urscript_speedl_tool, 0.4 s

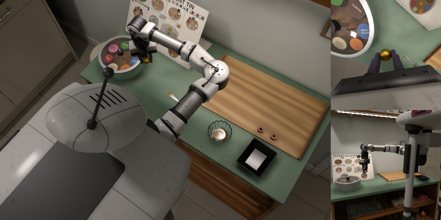R -188 1175 833, 1 100 0, 99 0 11, 31. Base. Camera 1312, -8 89 44, 100 9 0

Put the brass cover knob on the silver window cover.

speedl(in_tool([0.157, -0.183, -0.012, 0.00, -0.01, -0.62]), a=5)
rq_move(210)
set_base([0.000, 0.000, 0.000])
